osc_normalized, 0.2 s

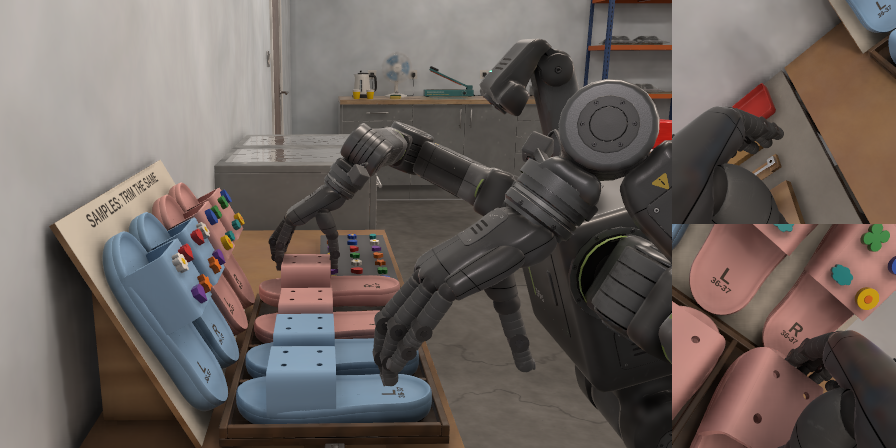R 499 -174 90, 0 0 -100, 100 0 0, 77, tips 16 2 125, 21 95 126, 4 94 125, -13 95 122, -27 92 108. L 359 420 184, 0 0 -100, -100 0 0, 96, tips 15 12 123, 21 -106 124, 4 -106 125, -13 -107 122, -28 -104 102. Base. Camera 473 939 432, -2 -97 -24, -100 2 0

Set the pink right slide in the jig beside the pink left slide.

[-0.001, 0.008, -0.005, 0.000, 0.000, 0.000, -0.31, 0.000, 0.000, 0.000, 0.000, 0.000, 0.000, 0.000, 0.000, 0.000, 0.000, 0.000, 0.000, 0.000, 0.000, 0.000, 0.000, 0.000, 0.000, 0.000, 0.000, 0.000, -1.00, 0.000, 0.000, 0.000, 0.000, 0.000, 0.000, 0.000, 0.000, 0.000, 0.000, 0.000, 0.000, 0.000, 0.000, 0.000, 0.000, 0.000, 0.000]
